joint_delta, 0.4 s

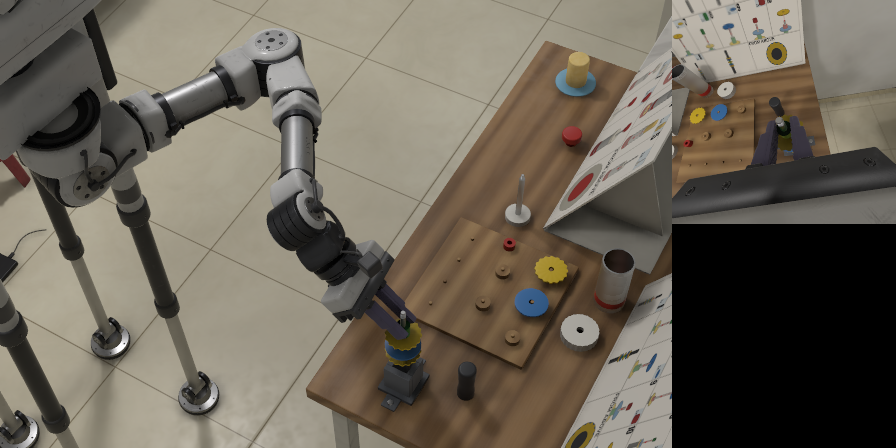R joints -77 88 83 129 128 75 -64, 760 113 170, 70 12 -70, 17 -99 0, 18. Torso joints 615. Camera 1260 -591 1528, -40 46 -79, 80 60 -5

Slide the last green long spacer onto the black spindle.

R500500500500500500500514
